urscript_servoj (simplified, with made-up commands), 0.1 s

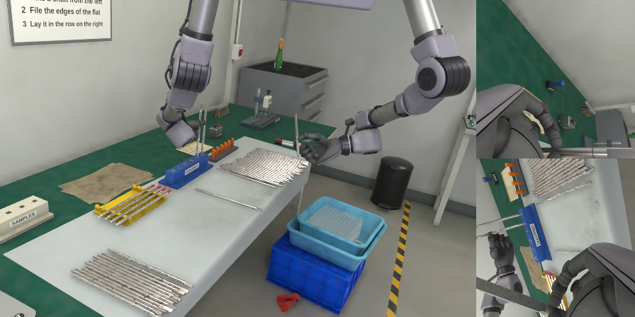R joints -42 11 100 97 -61 36, 126 -85 257, 9 96 28, 46 21 -86, 0, tips 16 35 109, 21 54 110, 5 45 62, -12 43 56, -28 40 51. L joints -2 8 57 137 -33 -19, 463 157 197, 60 -79 10, -72 -48 50, 0, tips 14 -37 109, 21 -53 110, 5 -45 62, -12 -43 56, -28 -40 50. Torso joints 739. Base. Camera -940 415 646, 89 -27 -38, -24 -96 11
right: servoj([-0.7353, 0.1944, 1.7411, 1.6929, -1.0662, 0.6258])
right: rq_move(255)
right: set_thumb([0.016, 0.035, 0.109])
right: set_index([0.021, 0.054, 0.110])
right: set_middle([0.005, 0.045, 0.062])
right: set_ring([-0.012, 0.043, 0.056])
right: set_little([-0.028, 0.040, 0.051])
left: servoj([-0.0367, 0.1363, 0.9873, 2.3836, -0.5686, -0.3401])
left: rq_move(255)
left: set_thumb([0.014, -0.037, 0.109])
left: set_index([0.021, -0.053, 0.110])
left: set_middle([0.005, -0.045, 0.062])
left: set_ring([-0.012, -0.043, 0.056])
left: set_little([-0.028, -0.040, 0.050])
set_torso([0.739])
set_base([0.000, 0.000, 0.0000])

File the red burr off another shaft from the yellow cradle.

right: servoj([-0.7394, 0.1827, 1.7995, 1.5565, -1.0968, 0.7675])
right: rq_move(254)
right: set_thumb([0.018, 0.047, 0.103])
right: set_index([0.020, 0.043, 0.102])
right: set_middle([0.005, 0.046, 0.062])
right: set_ring([-0.012, 0.043, 0.057])
left: servoj([-0.0269, 0.1349, 0.9437, 2.4578, -0.5964, -0.4038])
left: set_ring([-0.012, -0.042, 0.056])
left: set_little([-0.027, -0.039, 0.051])
set_base([0.000, 0.000, -0.0001])
